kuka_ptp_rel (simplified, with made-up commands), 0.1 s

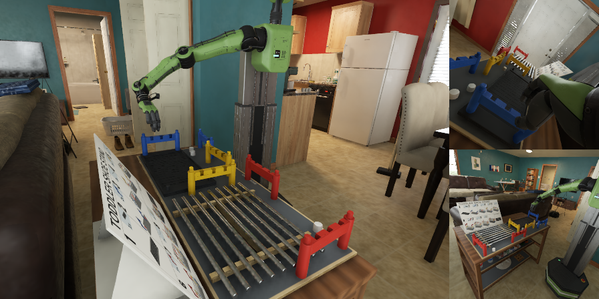R joints -44 71 35 65 62, 194 -678 147, 22 5 -97, 95 21 22, 34, tips 15 22 124, 23 71 125, 6 72 125, -10 40 66. Torso joints 788. Base. Camera 1318 -725 441, -89 32 -34, 33 94 3

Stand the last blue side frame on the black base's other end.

GRIP(34.1)
SET_torso({t1 1.2})
